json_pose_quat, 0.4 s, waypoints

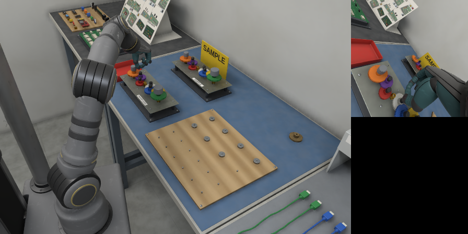R 312 442 115, 0 -1 -100, 85 52 0, 0, tips 15 33 90, 16 42 91, 5 37 57. Base. Camera 180 -505 669, 20 74 -64, 97 -25 1
{"arm": {"position": [0.312, 0.442, 0.115], "rotation": [0.003, 0.489, 0.872, -0.002], "gripper": 0.000, "thumb": [0.015, 0.033, 0.090], "index": [0.016, 0.042, 0.091], "middle": [0.005, 0.037, 0.057]}, "base": [0.000, 0.000, 0.000]}

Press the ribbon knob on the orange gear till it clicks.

{"arm": {"position": [0.289, 0.512, 0.096], "rotation": [0.003, 0.456, 0.890, -0.002], "thumb": [0.015, 0.036, 0.089], "index": [0.016, 0.040, 0.090]}}
